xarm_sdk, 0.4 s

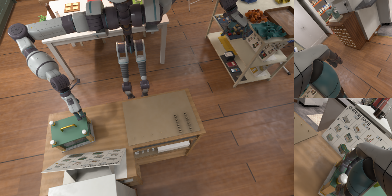R 609 -375 184, -1 -2 -100, 95 30 -1, 34, tips 22 31 153, 33 85 154, 9 85 154. L 267 739 409, 0 1 -100, -38 -92 -1, 119, tips 22 14 152, 30 -130 154, 6 -130 154. Base. Camera 1173 57 1210, -52 3 -86, 12 99 -4
right.set_servo_cartesian([608.7, -374.9, 183.8, -179.3, 0.7, 107.6])
right.set_gripper_position(242)
right.move_thumb(21.8, 30.7, 153.1)
right.move_index(33.5, 84.8, 154.1)
right.move_middle(8.6, 85.3, 154.1)
left.set_servo_cartesian([266.7, 739.2, 409.1, -179.5, 0.4, -22.3])
left.set_gripper_position(850)
left.move_thumb(21.5, 13.6, 151.9)
left.move_index(29.9, -129.6, 153.6)
left.move_middle(5.8, -130.1, 154.5)
base.move(0.0, 0.0, 0.0)

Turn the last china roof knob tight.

right.set_servo_cartesian([609.7, -376.6, 183.2, -179.4, -0.1, 134.5])
right.set_gripper_position(245)
right.move_thumb(22.0, 31.2, 153.1)
right.move_index(33.3, 85.5, 154.2)
right.move_middle(8.6, 85.6, 154.0)
left.set_servo_cartesian([267.1, 739.4, 409.4, -179.5, 0.4, -22.3])
base.move(0.0, -0.1, 0.0)
